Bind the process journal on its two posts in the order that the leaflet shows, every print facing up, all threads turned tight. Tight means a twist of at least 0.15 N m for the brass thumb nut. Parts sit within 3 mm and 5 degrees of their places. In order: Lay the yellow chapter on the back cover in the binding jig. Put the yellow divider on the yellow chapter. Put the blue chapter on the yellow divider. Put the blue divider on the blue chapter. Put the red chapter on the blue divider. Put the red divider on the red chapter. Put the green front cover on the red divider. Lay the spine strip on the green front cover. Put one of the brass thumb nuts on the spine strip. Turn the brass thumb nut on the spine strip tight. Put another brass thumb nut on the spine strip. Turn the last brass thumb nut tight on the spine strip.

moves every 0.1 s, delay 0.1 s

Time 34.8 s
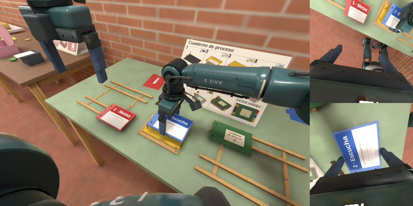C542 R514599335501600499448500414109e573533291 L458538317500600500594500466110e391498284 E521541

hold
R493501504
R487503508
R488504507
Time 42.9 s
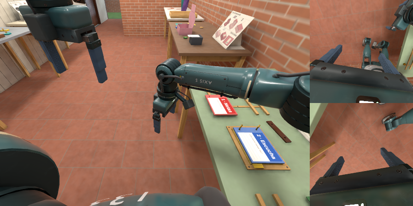C542 R509600338500600500448500414110e567535292 L458538317500600500594500466110e391498283 E521541

hold
hold
hold
hold
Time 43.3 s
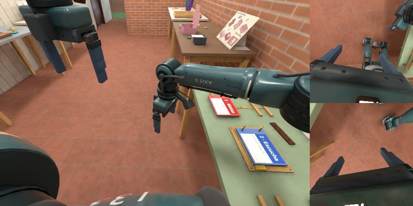C542 R510600338500600500448500414110e567535292 L458538317500600500594500466110e391498284 E521541

hold
E492500
E471501
E440501
E408502
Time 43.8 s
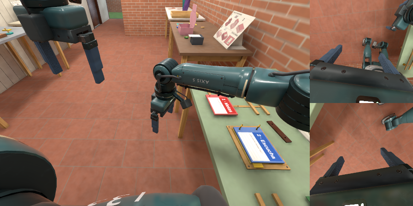C542 R502600339500600500454500411110e563535296 L452538313500600500596500473110e388498277 E517542

E379502
E359503
E349503
E350503
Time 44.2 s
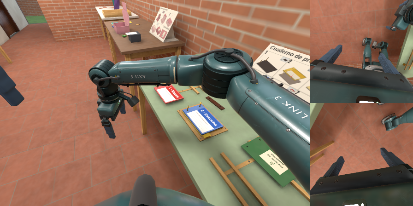C543 R440600320500600500513500401110e514534319 L413538270500600500595500532110e381497203 E482542

E362503
E384503
E415502
E450501
